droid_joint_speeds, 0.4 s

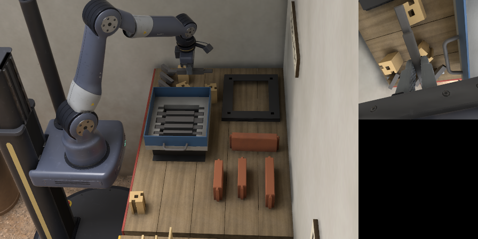R joints -41 31 83 8 60 36, 406 335 165, 0 16 -99, 2 -99 -16, 12. Torso joints 410. Base. Camera 642 -1259 1465, -13 71 -69, 99 11 -8

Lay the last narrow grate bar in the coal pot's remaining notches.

[0.27, -0.40, 0.47, -0.24, 0.09, -0.14, 1.00, 0.000, 0.000, 0.000, 0.000]
